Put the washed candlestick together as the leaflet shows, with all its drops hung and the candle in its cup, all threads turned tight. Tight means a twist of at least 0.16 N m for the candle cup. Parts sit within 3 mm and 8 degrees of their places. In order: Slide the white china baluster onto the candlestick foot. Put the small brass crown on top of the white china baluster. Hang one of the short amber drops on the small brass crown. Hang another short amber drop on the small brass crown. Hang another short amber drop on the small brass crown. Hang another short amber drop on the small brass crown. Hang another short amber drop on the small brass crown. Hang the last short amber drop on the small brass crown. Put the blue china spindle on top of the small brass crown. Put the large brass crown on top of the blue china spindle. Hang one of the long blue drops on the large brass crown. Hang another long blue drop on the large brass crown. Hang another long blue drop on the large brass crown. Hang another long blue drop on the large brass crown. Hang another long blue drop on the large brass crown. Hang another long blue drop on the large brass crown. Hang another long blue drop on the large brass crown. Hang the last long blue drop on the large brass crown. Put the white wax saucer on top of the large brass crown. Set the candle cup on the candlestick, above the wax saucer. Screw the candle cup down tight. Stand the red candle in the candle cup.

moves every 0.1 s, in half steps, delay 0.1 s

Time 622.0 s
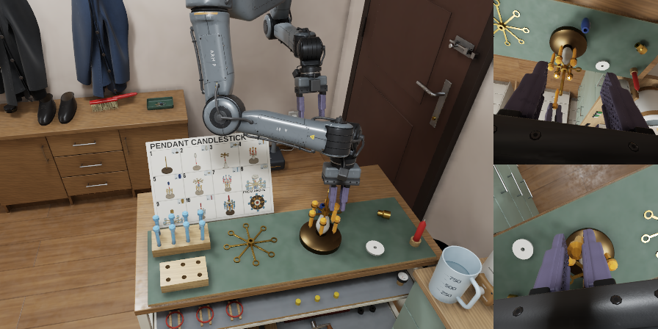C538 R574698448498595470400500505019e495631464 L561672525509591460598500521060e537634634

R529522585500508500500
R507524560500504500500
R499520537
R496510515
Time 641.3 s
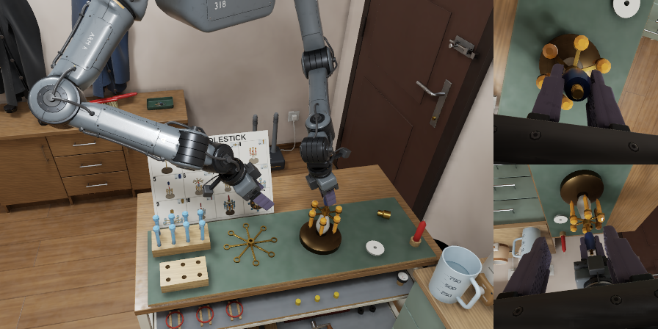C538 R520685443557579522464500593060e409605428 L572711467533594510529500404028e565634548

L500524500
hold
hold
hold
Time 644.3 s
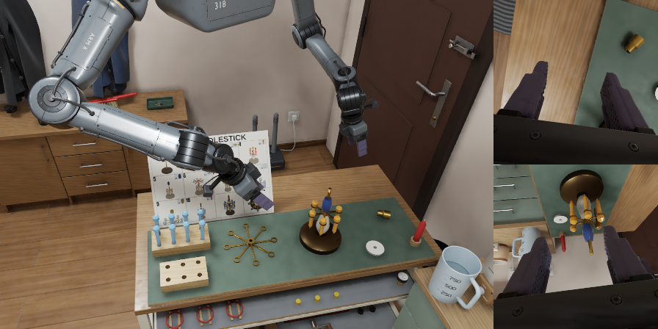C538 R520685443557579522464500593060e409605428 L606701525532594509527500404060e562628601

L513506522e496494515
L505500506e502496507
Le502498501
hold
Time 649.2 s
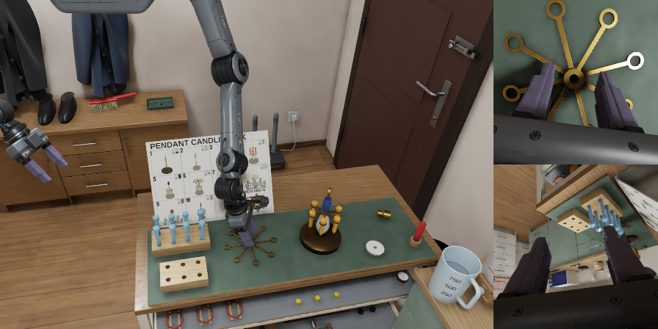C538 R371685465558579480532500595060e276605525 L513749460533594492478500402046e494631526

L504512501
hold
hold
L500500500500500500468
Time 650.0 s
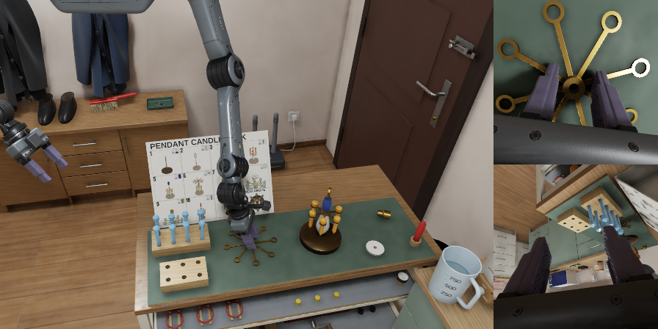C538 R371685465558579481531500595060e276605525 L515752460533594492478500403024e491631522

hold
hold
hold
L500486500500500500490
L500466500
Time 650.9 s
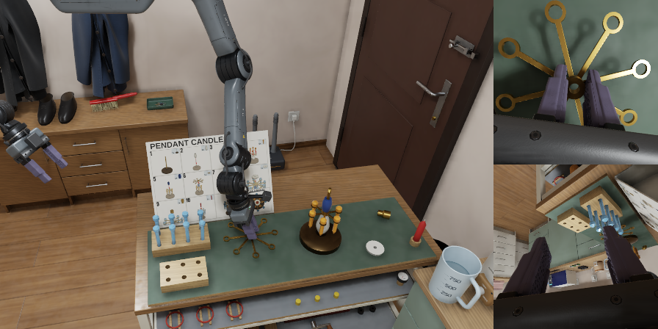C538 R370685465558579481531500595060e276605525 L515740460533594492478499402022e499631535

L542376504502484501500
L555382507500478503500
L573388510500472503500
L586396512502468501500
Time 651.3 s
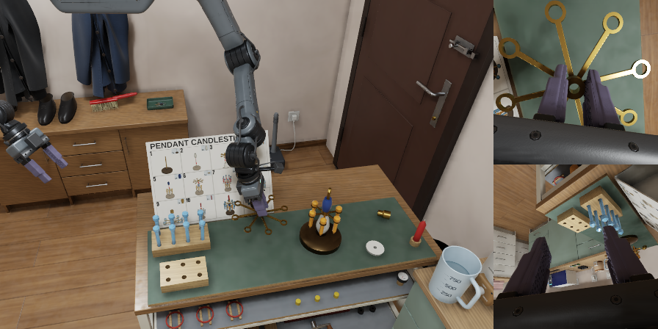C538 R371685465558579481531500595060e276605525 L523713461532595496490499401022e502630547

L596410515502462501500
L604424516502458501500
L614436516501456498500
L620452518502454497500
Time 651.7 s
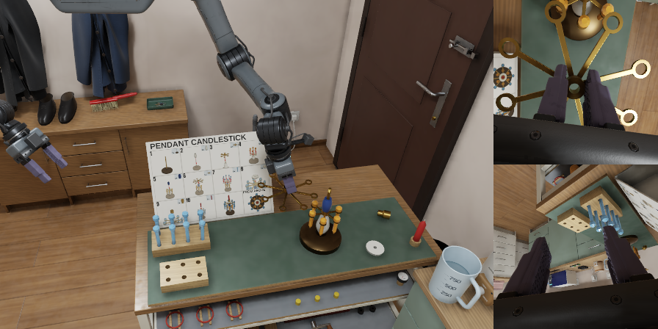C538 R370685465558579481532500595060e276605525 L544693464531595505517500401022e497633544

L617478518502454497500
L605502514501458496500
L568522509500472497500
L532532504501488498500
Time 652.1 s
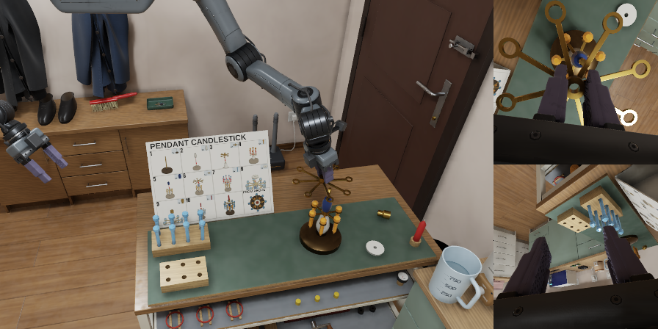C538 R371685465558579480532500595060e276605525 L569687468529594516549500413022e507627534

L509526502500496500500
hold
hold
hold
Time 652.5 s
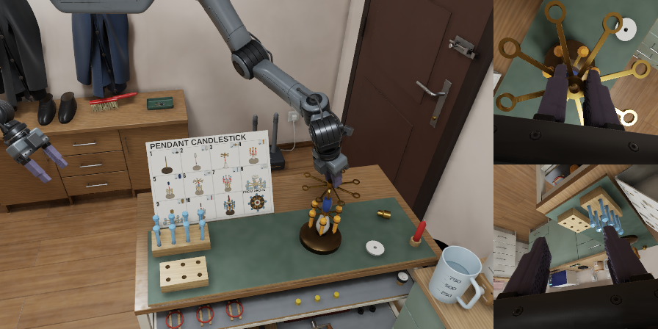C538 R371685465558579481531500595060e276605525 L573692469529594518554500416022e510625532

hold
hold
L501500498
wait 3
L500506500500498500500
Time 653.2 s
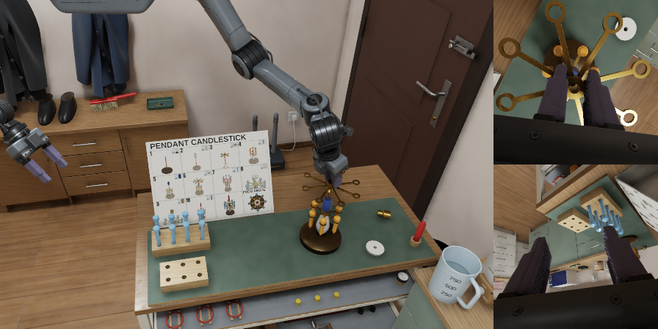C538 R371685465558579481531500595060e276605525 L573692468529594518554500416022e510625532

L500514500500496500500e494502498
L498516499
L497516500
L502520501
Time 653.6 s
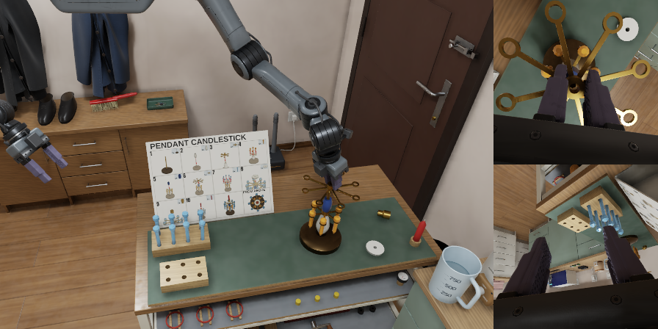C538 R371685465558579480531500595060e276605525 L573695468528594519555500417022e509625531

L500528500
L498534499
L501536498
L503526500
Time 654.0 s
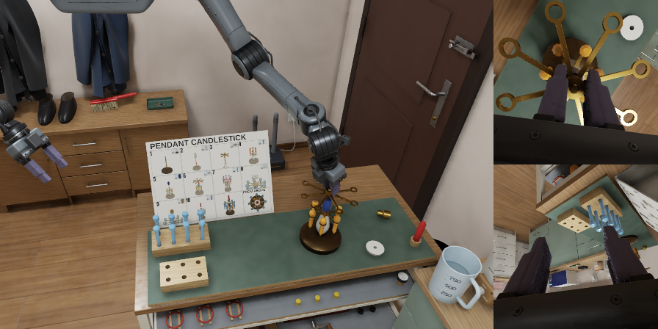C538 R371685465558579480532500595060e276605525 L573701468528594519555500417022e510624530

L500514500
L500506500
hold
hold
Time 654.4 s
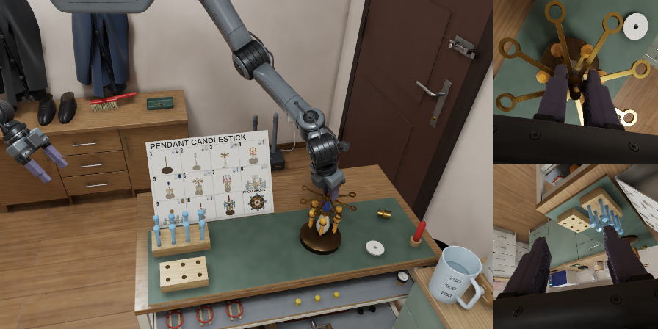C538 R371685465558579481531500595060e276605525 L573705468528594519555500417022e510623528

hold
L500500500500500500516
hold
hold
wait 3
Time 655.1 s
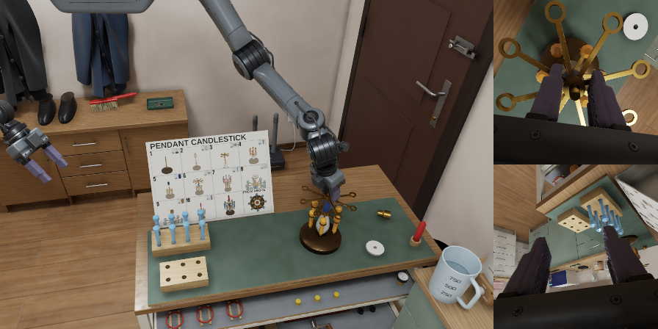C538 R371685465558579480531500595060e276605525 L573705468528594519555500417037e510623528

hold
hold
L497492498
L492474494
L486458492500500500504
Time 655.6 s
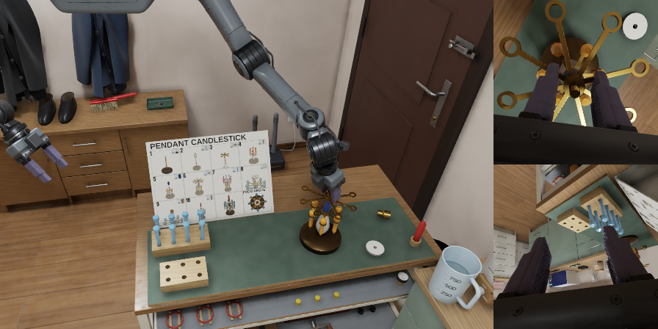C538 R371685465558579481531500595060e276605525 L573704468528594519555500417038e510624529

L481446488
L461450485499498502500
L431464485495494506500
L402484486492490511500
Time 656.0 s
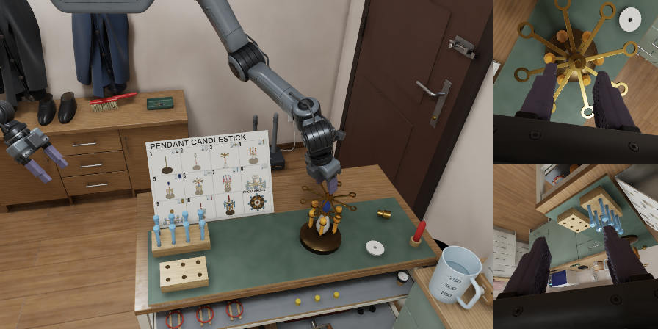C538 R371685465558579481531500595060e276605525 L566693465527595518556499417042e507626531

L384502487490490513500
L377516487490488513500
L376522489490488513500
L377526490490488513500
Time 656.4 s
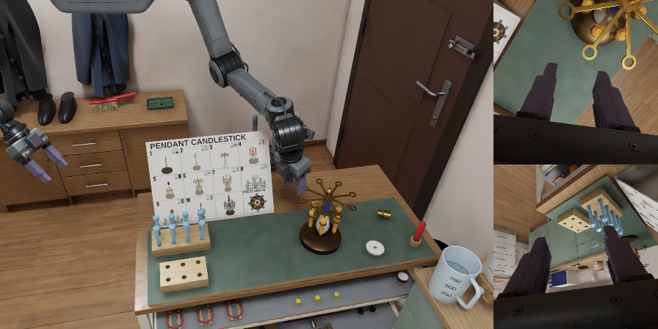C538 R371685465558579481531500595060e276605525 L540694462517598512563498422042e492634535

L377528490490490513500
L377528490492490514500
L378528488492490514500
L380530489493492512500
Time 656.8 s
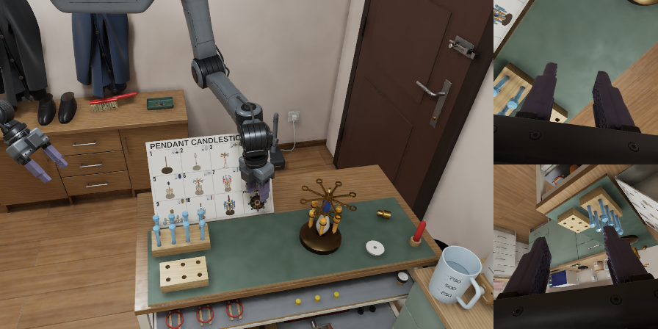C538 R371685465558579481531500595060e276605525 L513700460507600506569500428042e477638539

L382528491494492511500
L383526492494494508500
L386522491495496506500
L404518495499496504500
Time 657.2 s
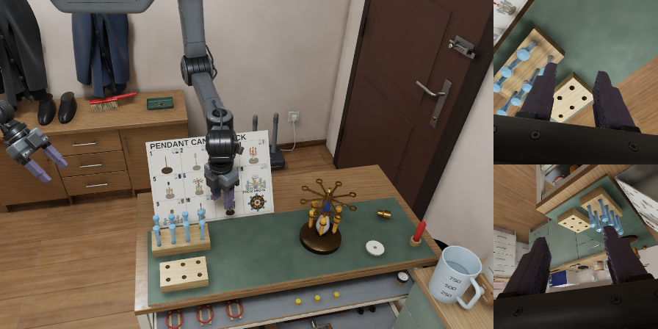C538 R371685465558579481531500595060e276605525 L487706459500600502573501431042e467639544

L433512492
L462506497499500502500
L486502499
hold
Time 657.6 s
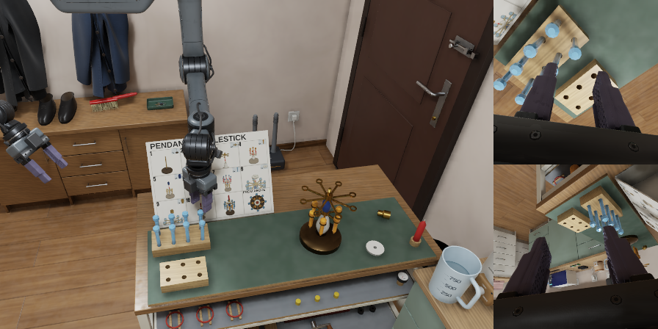C538 R371685465558579480531500595060e276605525 L474708458498600501574502432042e465639546

hold
hold
L500518500500492500500
L500538500502484501500
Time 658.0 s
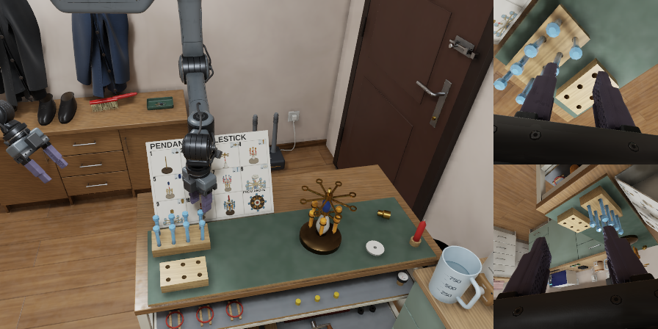C538 R371685465558579481531500595060e276605525 L474708457498600501574502433042e464639546

L500554500502474501500
L500564500500470503500
L500562500500480503500
L499552502
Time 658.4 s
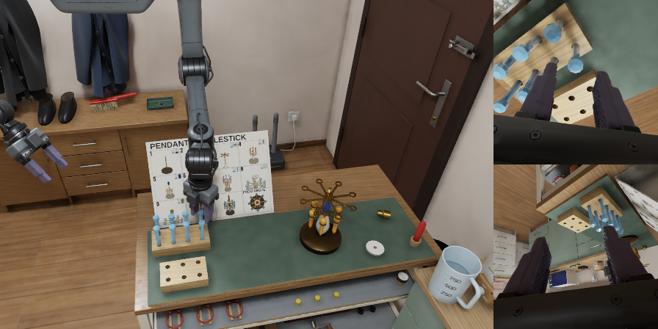C538 R371685465558579480532500595060e276605525 L474721458496600502585504448042e464639543

L500538500
L499528502
L499514502
L500504500
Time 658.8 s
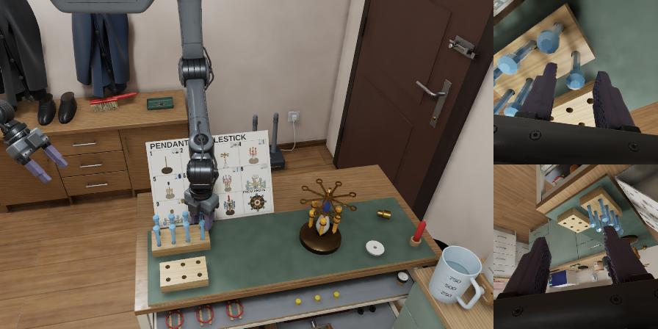C538 R371685465558579480532500595060e276605525 L474729458496600502586504449042e465639540

hold
L500500500500500500468
hold
hold
hold
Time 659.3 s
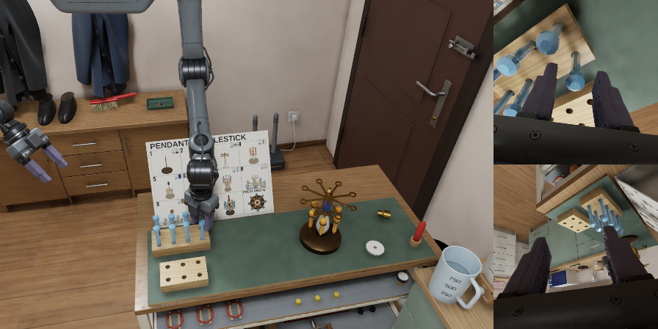C538 R371685465558579481531500595060e276605525 L474729458496600502586504449033e465639540

hold
hold
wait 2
L501480498
L501460498
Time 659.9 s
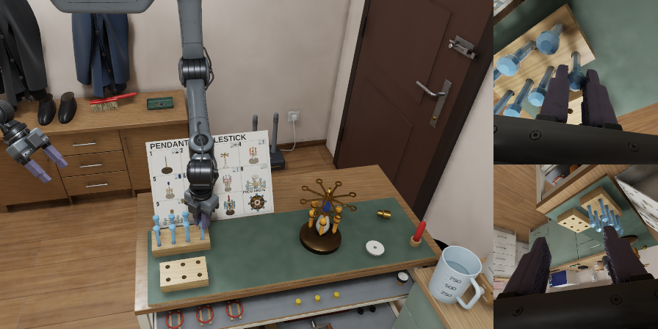C538 R371685465558579480531500595060e276605525 L474729458496600502586504449019e465639540

L503448500
L510440500
L535428497501498498500
L563420493501494498500
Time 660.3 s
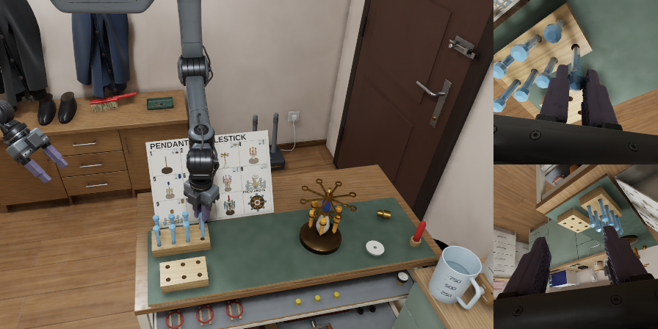C538 R371685465558579481531500595060e276605525 L475718458496600501586504449019e464639543

L587420491500494500500
L599424492501494498500
L607430491500492497500
L613434490500492497500
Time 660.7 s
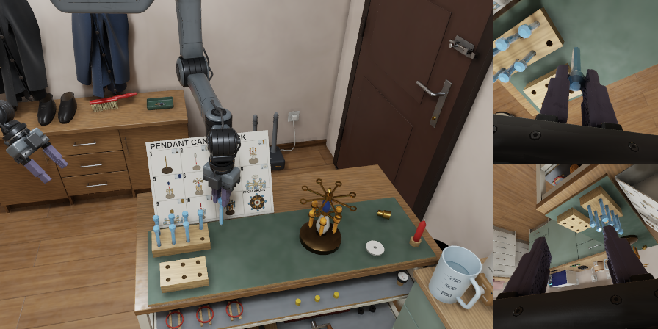C538 R371685465558579481531500595060e276605525 L492701456497600501588504453019e464639540

L614438491500492497500
L616442490500492497500
L618446489500492497500
L618448489500492497500
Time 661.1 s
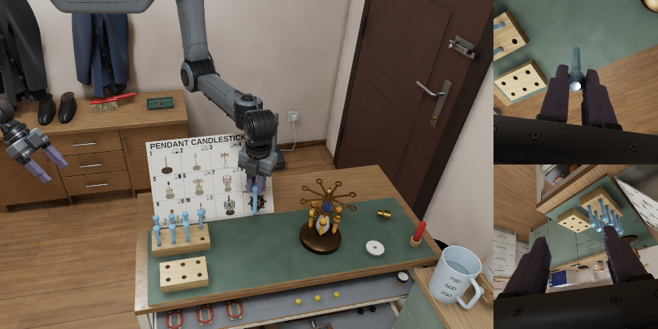C538 R371685465558579480532500595060e276605525 L517687454498600500591502458019e471637530

L620452491500492497500
L620460491500490497500
L616474493500490497500
L603488493500494497500
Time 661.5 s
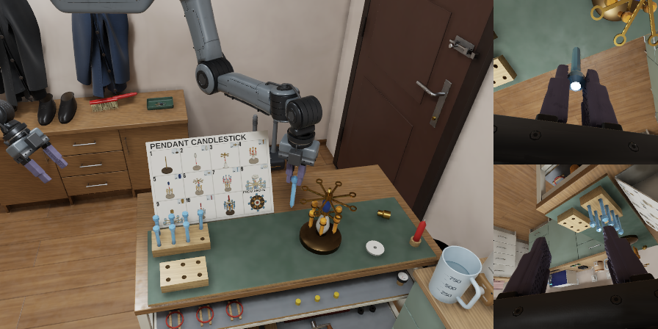C538 R371685465558579480532500595060e276605525 L547676451499600500594501466019e489630517

L566510495500496497500
L531524496
L508522499
hold
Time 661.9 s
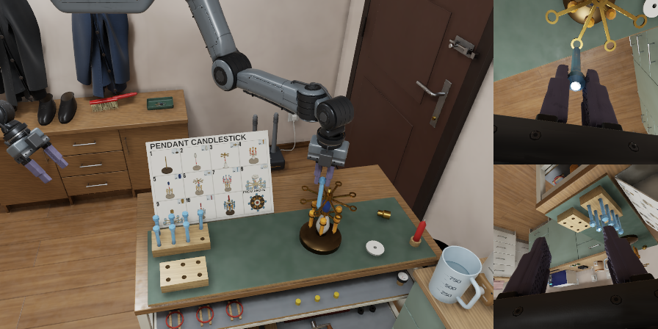C538 R371685465558579480531500595060e276605525 L560678450500600500595500468019e496626514

hold
hold
hold
hold
L499510502500500503500
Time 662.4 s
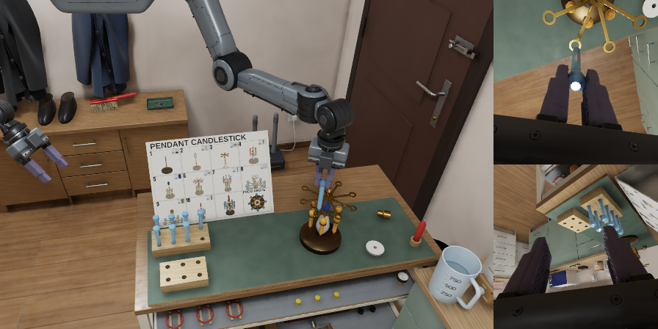C538 R371685465558579481531500595060e276605525 L560678450501600500595499468019e497626515

L499520502502500504500
L500524500502500504500
L500528500
L500540500
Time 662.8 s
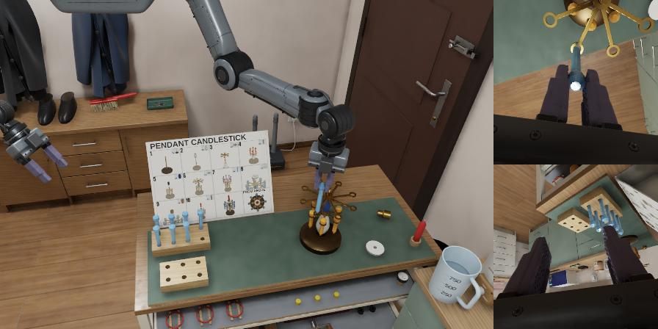C538 R371685465558579480531500595060e276605525 L560683450498600501595502468019e497625514

L500554500
L500560500
L500564500
L500562500
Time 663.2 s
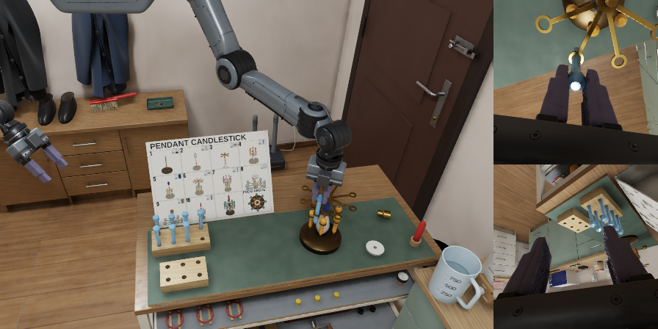C538 R371685465558579480531500595060e276605525 L560695450498600501595502468019e499625514

L500554500
L502536501
L500522500e499498492
L500512500
